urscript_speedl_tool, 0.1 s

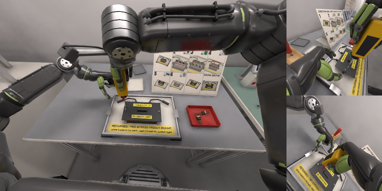R -84 260 292, 0 100 -1, -30 1 95, 35, tips 22 22 124, 20 73 126, 4 72 126, -13 64 121, -28 67 109. L -136 364 346, 51 71 -49, -70 1 -71, 66, tips 15 -6 125, 24 -87 126, 7 -87 125, -10 -40 66, -21 -39 60. Base. Head 4 48. Camera 481, 0 75 66, 100 0 0

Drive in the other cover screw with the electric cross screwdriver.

speedl(in_tool([0.004, 0.002, 0.003, 0.00, 0.00, 0.00]), a=5) # right
rq_move(201) # right
set_thumb([0.000, 0.000, 0.000]) # right
set_index([0.000, 0.000, 0.000]) # right
set_middle([0.000, 0.000, 0.000]) # right
set_ring([0.000, 0.000, 0.000]) # right
set_little([0.000, 0.000, 0.000]) # right
speedl(in_tool([-0.004, 0.007, -0.005, 0.00, 0.00, 0.00]), a=5) # left
rq_move(79) # left
set_thumb([0.000, 0.000, 0.000]) # left
set_index([0.000, 0.000, 0.000]) # left
set_middle([0.000, 0.000, 0.000]) # left
set_ring([0.000, 0.000, 0.000]) # left
set_little([0.000, 0.000, 0.000]) # left
set_base([0.000, 0.000, 0.00])
set_head([0.00, 0.00])
